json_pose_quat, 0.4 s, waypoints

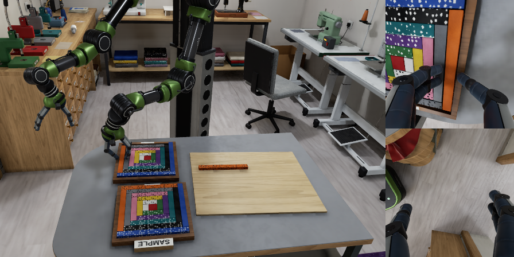R 685 -99 97, 20 2 -98, 96 -22 19, 126, tips 0 -75 146, 12 74 147, -12 74 147. L 576 229 43, -15 14 -98, 72 -67 -20, 24, tips 0 21 145, 12 -20 147, -12 -20 147. Base. Camera 1182 1123 828, -65 -55 -52, -66 75 4
{"right": {"position": [0.685, -0.099, 0.097], "rotation": [0.055, 0.776, 0.622, 0.087], "gripper": 0.126, "thumb": [0.000, -0.075, 0.146], "index": [0.012, 0.074, 0.147], "middle": [-0.012, 0.074, 0.147]}, "left": {"position": [0.576, 0.229, 0.043], "rotation": [0.092, -0.911, -0.399, 0.042], "gripper": 0.024, "thumb": [0.000, 0.021, 0.145], "index": [0.012, -0.020, 0.147], "middle": [-0.012, -0.020, 0.147]}, "base": [0.000, 0.000, 0.000]}

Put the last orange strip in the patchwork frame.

{"left": {"position": [0.564, 0.244, 0.069], "rotation": [0.086, -0.899, -0.427, 0.044], "gripper": 0.025, "index": [0.012, -0.021, 0.147], "middle": [-0.012, -0.021, 0.147]}}
